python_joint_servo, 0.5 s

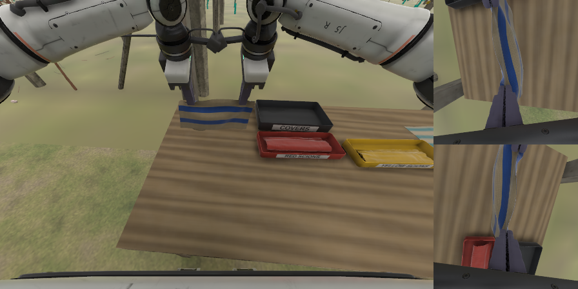R joints 101 22 -83 85 -98 93 -28, 570 -86 212, 34 0 -94, 94 -1 34, 2. L joints 103 23 -85 86 83 -91 -28, 570 85 211, 34 0 -94, -94 0 -34, 2. Torso joints 355. Base. Head 0 49. Camera 148 0 472, 66 0 -75, 0 -100 0
right.servo_j([1.771, 0.392, -1.454, 1.484, -1.709, 1.619, -0.485])
right.gripper.move(0.002)
left.servo_j([1.793, 0.399, -1.489, 1.495, 1.450, -1.589, -0.482])
left.gripper.move(0.002)
torso.move(0.355)
base.move(0.000, 0.000, 0.000)
head.move(0.000, 0.851)

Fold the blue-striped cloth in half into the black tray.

right.servo_j([1.771, 0.391, -1.455, 1.484, -1.710, 1.618, -0.484])
right.gripper.move(0.000)
left.servo_j([1.792, 0.401, -1.489, 1.498, 1.450, -1.589, -0.481])
left.gripper.move(0.000)
base.move(0.000, 0.000, 0.011)
head.move(0.002, 0.851)
